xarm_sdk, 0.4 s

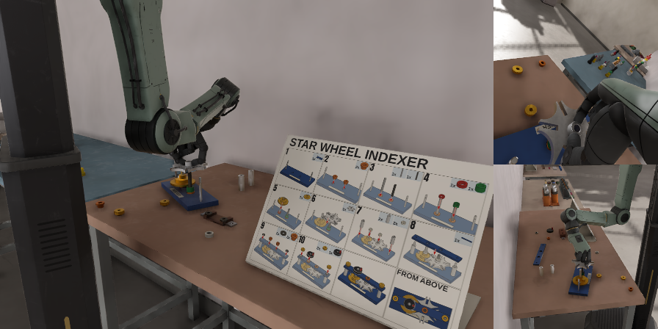R 294 301 108, 0 0 -100, -62 79 1, 9, tips 22 35 129, 25 71 132, 8 55 76, -13 51 67. Base. Camera -132 -821 442, 48 84 -27, 87 -50 -1
arm.set_servo_cartesian([293.6, 301.3, 108.4, 179.7, -0.1, -142.0])
arm.set_gripper_position(65)
arm.move_thumb(21.8, 35.0, 129.3)
arm.move_index(24.9, 71.2, 131.6)
arm.move_middle(8.3, 54.6, 75.7)
arm.move_ring(-13.4, 51.5, 67.0)
base.move(0.0, 0.0, 0.0)

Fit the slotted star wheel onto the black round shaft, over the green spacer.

arm.set_servo_cartesian([294.0, 300.6, 93.9, 179.8, 0.0, -144.6])
arm.set_gripper_position(0)
arm.move_thumb(21.0, 38.9, 126.3)
arm.move_index(26.9, 58.2, 123.7)
arm.move_middle(8.3, 54.7, 75.7)
arm.move_ring(-13.3, 50.7, 67.6)
base.move(-0.1, 0.0, 0.0)
